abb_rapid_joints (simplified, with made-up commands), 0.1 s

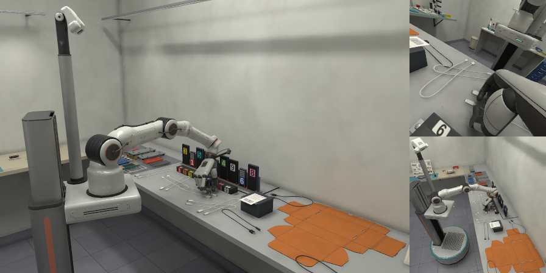R joints -30 79 40 -150 -122 50, 628 228 789, 14 -23 -96, -86 -50 -1, 4, tips 25 48 154, 25 85 157, 9 62 105, -14 57 94, -31 56 85. Torso joints 577. Base. Camera -6 -1375 1538, 34 91 -24, 94 -35 -1
MoveAbsJ [-30.2,78.7,39.7,-150.1,-122.5,49.7], v10, fine, tool0;
g_MoveTo 3.7;
Set_thumb [24.6,48.3,154.4];
Set_index [25.2,85.0,156.7];
Set_middle [9.0,61.7,105.4];
Set_ring [-14.2,56.9,94.1];
Set_little [-30.6,55.6,84.8];
Set_torso [577.5];
Set_base [0.0,0.0,0.0];

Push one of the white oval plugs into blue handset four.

MoveAbsJ [-30.2,79.1,39.5,-150.4,-122.0,49.5], v30, fine, tool0;
g_MoveTo 3.9;
Set_thumb [24.6,48.0,154.4];
Set_index [25.7,84.9,156.7];
Set_middle [8.7,61.7,105.8];
Set_ring [-14.1,57.3,94.1];
Set_little [-30.2,55.9,84.8];
